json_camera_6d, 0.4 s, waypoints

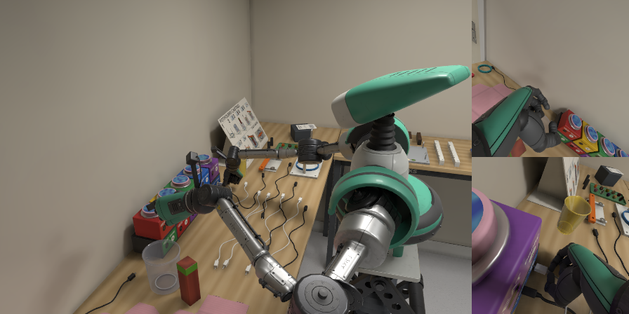R -50 139 1725, -36 88 32, 42 -15 89, 0, tips 16 39 106, 19 54 109, 6 45 62, -10 42 56, -22 42 51. L -187 121 1009, -20 5 98, 92 -33 20, 15, tips 18 -26 107, 17 -68 107, 6 -43 74, -10 -40 67, -21 -39 60. Base. Camera 895, -4 -90 -43
{"right": {"position": [-0.050, 0.139, 1.725], "rotation": [-0.833, -0.455, 0.315, 0.422, -0.154, 0.893], "gripper": 0.000, "thumb": [0.016, 0.039, 0.106], "index": [0.019, 0.054, 0.109], "middle": [0.006, 0.045, 0.062], "ring": [-0.010, 0.042, 0.056], "little": [-0.022, 0.042, 0.051]}, "left": {"position": [-0.187, 0.121, 1.009], "rotation": [-0.335, -0.942, -0.017, 0.921, -0.331, 0.204], "gripper": 0.015, "thumb": [0.018, -0.026, 0.107], "index": [0.017, -0.068, 0.107], "middle": [0.006, -0.043, 0.074], "ring": [-0.010, -0.040, 0.067], "little": [-0.021, -0.039, 0.060]}, "base": [0.000, 0.000, 0.000]}

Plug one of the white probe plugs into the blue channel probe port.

{"right": {"position": [-0.057, 0.137, 1.727], "rotation": [-0.833, -0.455, 0.315, 0.422, -0.154, 0.894], "gripper": 0.000, "thumb": [0.020, 0.052, 0.099], "index": [0.022, 0.042, 0.101], "middle": [0.006, 0.045, 0.063], "ring": [-0.010, 0.043, 0.056], "little": [-0.021, 0.041, 0.052]}, "left": {"position": [-0.187, 0.121, 1.009], "rotation": [-0.335, -0.942, -0.017, 0.921, -0.331, 0.204], "gripper": 0.015, "thumb": [0.018, -0.026, 0.107], "index": [0.017, -0.068, 0.107], "middle": [0.006, -0.043, 0.074], "ring": [-0.010, -0.040, 0.067], "little": [-0.021, -0.040, 0.059]}, "base": [0.000, 0.000, 0.000]}
